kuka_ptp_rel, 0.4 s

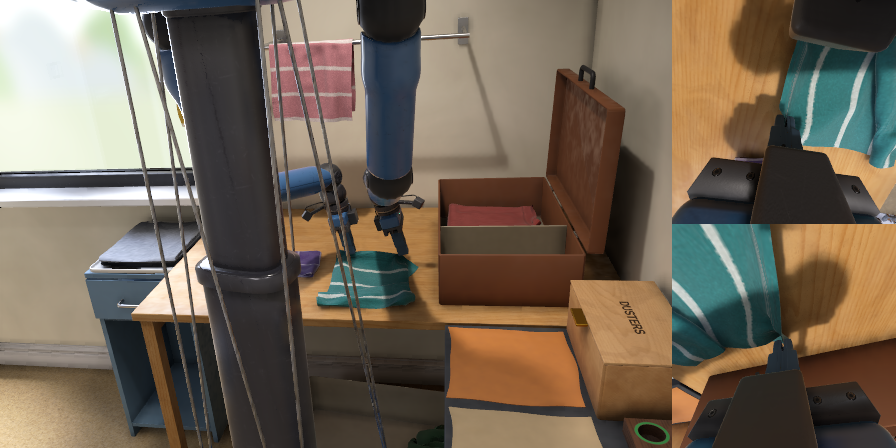R joints -23 17 62 -16 -79 -75, 511 -96 821, 11 -24 -96, 98 21 6, 2. L joints -18 9 73 8 -74 -62, 481 50 823, 9 -18 -98, -98 -21 -5, 2. Torso joints 811. Base. Camera -895 -507 1516, 85 37 -38, 37 -93 -8

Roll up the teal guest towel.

R: PTP_REL {A1 -0.26, A2 2.49, A3 -4.32, A4 0.33, A5 0.17, A6 0.27}
R: GRIP(29.7)
L: PTP_REL {A1 0.51, A2 1.99, A3 -5.90, A4 0.74, A5 2.70, A6 -1.09}
L: GRIP(4.5)
